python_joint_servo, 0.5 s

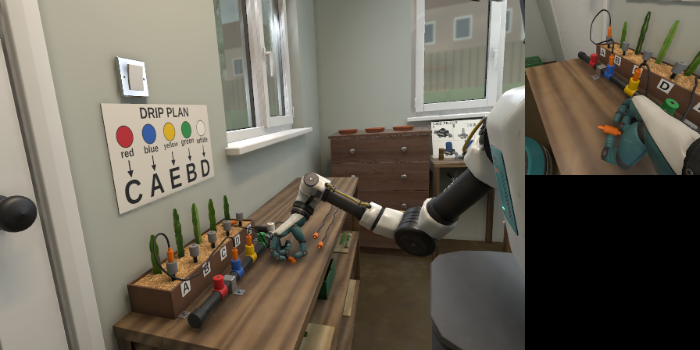R joints 39 26 89 69 -96 -16, 545 -242 5, -30 38 -87, 79 61 0, 14, tips 17 27 106, 17 67 108, 6 44 74, -10 40 66, -21 39 60. Torso joints 188. Base. Camera 198 504 409, 48 -86 -18, -88 -47 -8
arm.servo_j([0.675, 0.457, 1.551, 1.202, -1.674, -0.278])
arm.gripper.move(0.014)
arm.move_thumb(0.017, 0.027, 0.106)
arm.move_index(0.017, 0.067, 0.108)
arm.move_middle(0.006, 0.044, 0.074)
arm.move_ring(-0.010, 0.040, 0.066)
arm.move_little(-0.021, 0.039, 0.060)
torso.move(0.188)
base.move(0.000, 0.000, 0.000)

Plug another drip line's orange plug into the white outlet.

arm.servo_j([0.670, 0.452, 1.533, 1.191, -1.658, -0.293])
arm.gripper.move(0.009)
arm.move_thumb(0.017, 0.032, 0.106)
arm.move_index(0.018, 0.062, 0.108)
arm.move_middle(0.006, 0.044, 0.075)
arm.move_ring(-0.010, 0.040, 0.065)
